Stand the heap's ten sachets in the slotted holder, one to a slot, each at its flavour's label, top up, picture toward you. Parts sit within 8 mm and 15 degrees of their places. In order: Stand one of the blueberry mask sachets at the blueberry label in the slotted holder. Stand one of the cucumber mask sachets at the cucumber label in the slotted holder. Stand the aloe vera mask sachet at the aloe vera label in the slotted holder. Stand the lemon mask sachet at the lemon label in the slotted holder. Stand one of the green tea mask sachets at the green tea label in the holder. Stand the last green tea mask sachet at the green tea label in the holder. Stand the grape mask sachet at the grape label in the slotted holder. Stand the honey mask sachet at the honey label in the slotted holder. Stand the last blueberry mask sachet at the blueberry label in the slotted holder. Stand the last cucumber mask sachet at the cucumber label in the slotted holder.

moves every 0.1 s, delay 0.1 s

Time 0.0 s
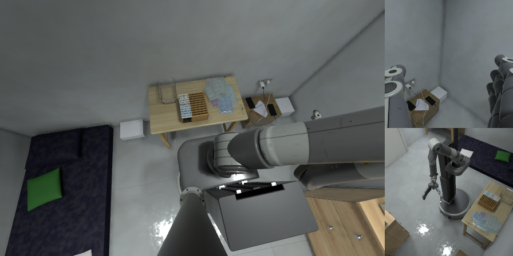C569 R657644307567507574574495433152t500408676i530590678m500590678r470590678e598542267 E489569

hold
B500500498
B500500492
B501500485
B501500477
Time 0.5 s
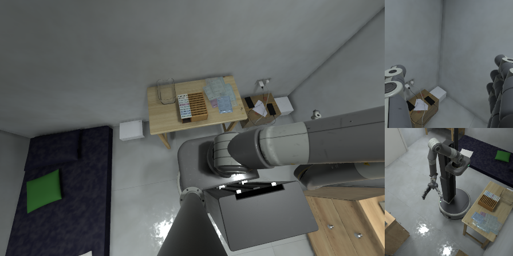C569 R657644307567507574574495433152t500408676i530590678m500590678r470590678e598542267 E489569

B501500469
R500500499 B501500462
B502500456
R500500499 B502500450
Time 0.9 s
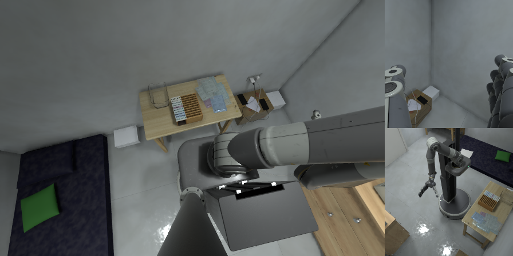C569 R657644307567507574574495433152t500408676i530590678m500590678r470590678e598542267 E489569

B502500444
B503500438
B503500433
R500500500 B503500429
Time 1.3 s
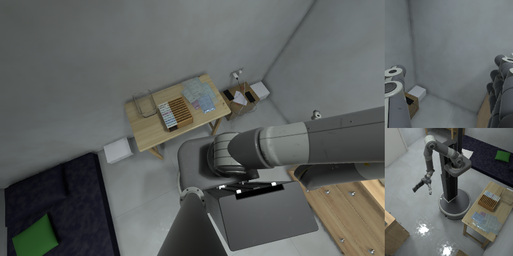C569 R657644306567507574574495433152t500408676i530590678m500590678r470590678e598542267 E489569

B503500426
B503500423
B503500420
B503500419
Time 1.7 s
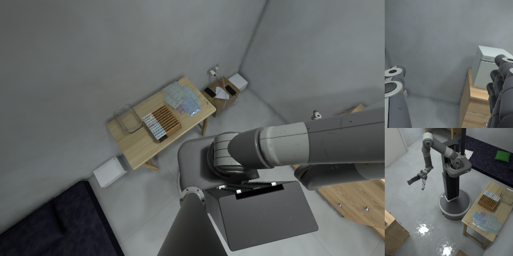C569 R658644306567507574574495433152t500408676i530590678m500590678r470590678e598542267 E489569

B503500418
B503500418
B503500418
B503500419
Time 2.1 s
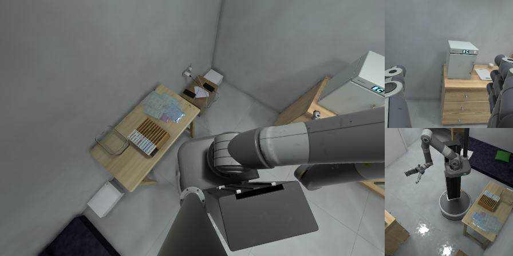C569 R658644306567507574574495433152t500408676i530590678m500590678r470590678e598542267 E489569

B504500421
B504500424
B503500427
B502500432
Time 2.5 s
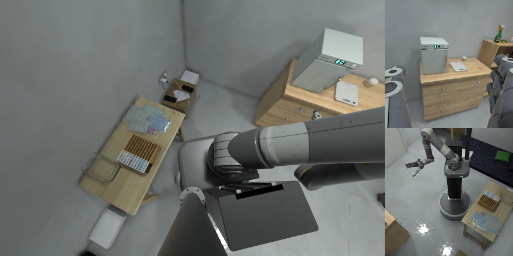C569 R658644306567507574574495433152t500408676i530590678m500590678r470590678e598542267 E489569

B502500436
B503500441
B503500447
B502500453
